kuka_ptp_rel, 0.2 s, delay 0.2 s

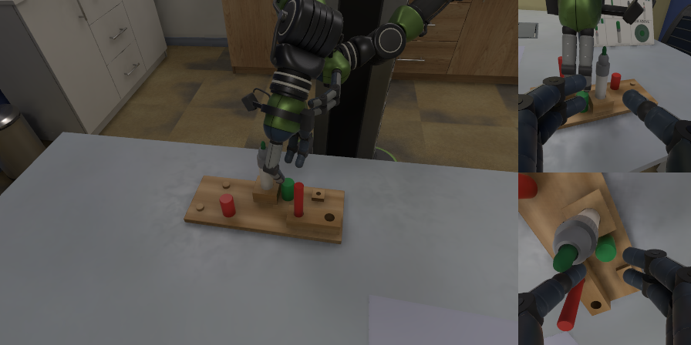R joints -31 19 66 -29 -56 -131, 578 19 96, 0 0 -100, -99 15 0, 34, tips 0 -26 146, 12 25 146, -12 25 147. L joints -34 -21 85 136 -24 -45, 448 2 149, 97 -18 -16, -18 -98 0, 34, tips 0 26 145, 12 -25 147, -12 -25 147. Torso joints 737. Base. Camera 978 182 520, -62 -34 -71, -41 91 -8

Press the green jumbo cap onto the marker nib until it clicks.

R: PTP_REL {A1 0.07, A2 -0.06, A3 0.13, A4 0.23, A5 0.08, A6 -0.23}
R: GRIP(33.5)
L: GRIP(33.6)
